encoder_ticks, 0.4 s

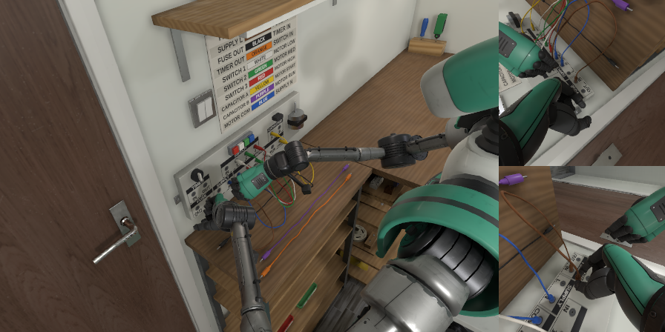R joints 52 8 -58 91 22 -56 -49, 576 121 165, 83 -7 -55, -2 99 -16, 1, tips 13 35 124, 16 57 126, 7 45 65, -10 42 58, -22 41 52. L joints 33 68 -34 119 48 -49 -57, 550 287 182, 76 40 -51, -25 91 35, 8, tips 15 -30 124, 15 -63 126, 7 -43 74, -10 -40 65, -22 -39 59. Torso joints 282. Base. Camera 26 596 831, 56 -54 -63, -74 -66 -9
2643,2143,1388,3085,2299,1413,1489,1,13,35,124,16,57,126,7,45,65,-10,42,58,-22,41,52,2424,2824,1664,3401,2590,1492,1399,8,15,-30,124,15,-63,126,7,-43,74,-10,-40,65,-22,-39,59,282,0,0,2048

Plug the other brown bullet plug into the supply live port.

2645,2114,1373,2935,2315,1537,1446,0,15,48,120,18,45,122,7,45,64,-11,43,56,-21,42,51,2366,2918,1700,3402,2606,1564,1453,7,15,-30,124,15,-64,125,7,-44,74,-10,-40,66,-21,-39,59,282,0,0,2048
